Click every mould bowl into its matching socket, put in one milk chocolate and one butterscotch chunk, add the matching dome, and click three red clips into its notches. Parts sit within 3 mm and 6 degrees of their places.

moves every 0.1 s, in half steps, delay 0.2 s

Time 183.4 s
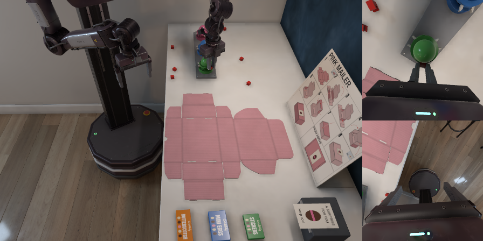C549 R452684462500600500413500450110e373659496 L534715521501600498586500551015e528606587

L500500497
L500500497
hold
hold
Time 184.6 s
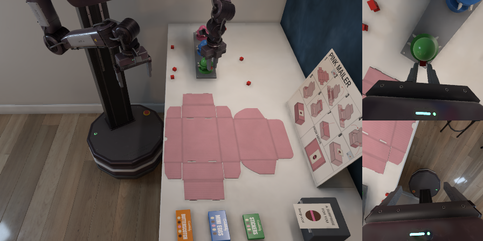C549 R452684462500600500413500450110e374659496 L534715520499600501586500551023e527609584

L507474499499506498500
L523472494499518498500
L547478484500538500511
L576488476500562500500
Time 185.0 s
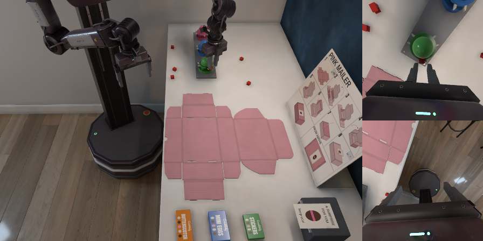C549 R452684462500600500413500450110e374659496 L536711520500600500589500545023e528607585

L596496472500578500500
L606500468500586500500
L608498467500588500500
L605496467500586497500
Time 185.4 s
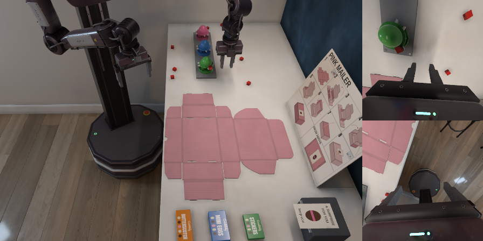C549 R452684462500600500413500450110e374659496 L557710513499600500600501492034e529612576

L591502471500576497500
L569512479500560497500
L545526488500538497500
L520542496500518497500
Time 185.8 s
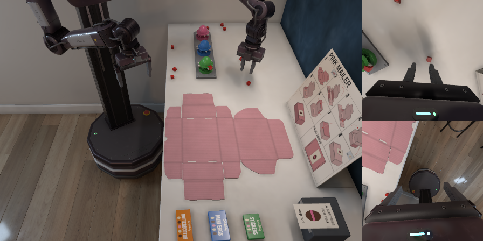C549 R452684462500600500413500450110e374659496 L578712506499600500578500438034e531615558

L503542500
L497530503
L497514503
hold
